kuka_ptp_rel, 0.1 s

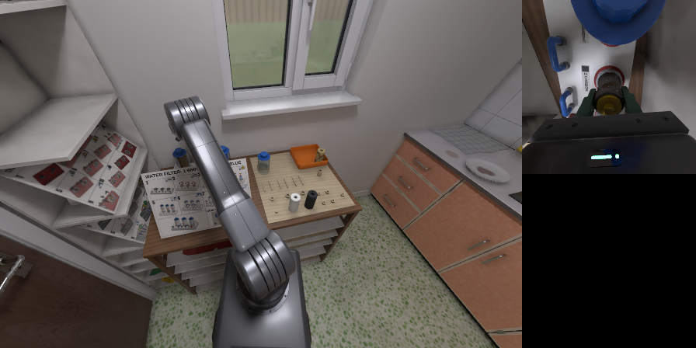R joints -35 68 45 0 67 -69, 666 344 112, 0 -1 -100, 97 25 0, 45. Torso joints 535. Base. Camera -87 4 777, 69 2 -72, 2 -100 0

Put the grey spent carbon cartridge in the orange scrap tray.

PTP_REL {A1 0.07, A2 -0.09, A3 0.06, A4 0.23, A5 -0.05, A6 -0.16}
GRIP(35.2)
